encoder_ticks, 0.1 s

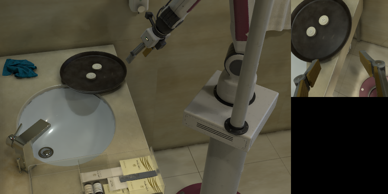R joints -14 5 143 -72 7 -80, 433 69 942, 51 1 -86, -23 -96 -15, 87. Camera -396 1473 2131, 37 -66 -65, -86 -51 4
1894,2100,3680,1226,2122,1135,87

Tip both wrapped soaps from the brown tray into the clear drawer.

1974,2139,3652,1251,2048,1086,47
